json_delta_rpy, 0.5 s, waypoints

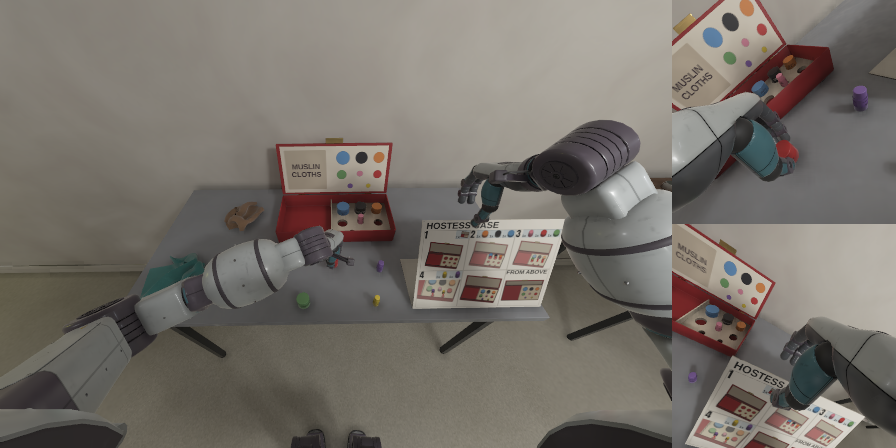R 541 -346 333, 3 0 -100, 100 -6 3, 59, tips 21 18 153, 30 98 155, 5 98 155. L 573 9 53, 0 0 -100, -97 24 0, 29, tips 21 -32 153, 30 -81 155, 6 -80 155. Base. Head 0 48. Camera 127 0 732, 67 0 -74, 0 -100 0

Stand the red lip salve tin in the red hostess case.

{"right": {"position": {"x": -0.2, "y": -0.1, "z": 0.4}, "rotation": {"roll": -0.6, "pitch": 0.1, "yaw": -0.1}, "thumb": {"thumb_x": 0.1, "thumb_y": -0.6, "thumb_z": 0.0}, "index": {"index_x": -0.1, "index_y": 0.4, "index_z": 0.0}}, "left": {"position": {"x": 30.3, "y": -28.2, "z": 65.1}, "rotation": {"roll": 0.0, "pitch": 0.4, "yaw": 0.0}, "grip": 0.12, "thumb": {"thumb_x": 1.0, "thumb_y": -7.7, "thumb_z": -1.3}, "index": {"index_x": -1.0, "index_y": 7.0, "index_z": -2.0}, "middle": {"middle_x": 0.1, "middle_y": 1.8, "middle_z": -0.5}}, "base": {"forward": -0.1, "left": -0.1, "turn_left": 0.0}, "head": {"pan": 0.1, "tilt": 0.0}}
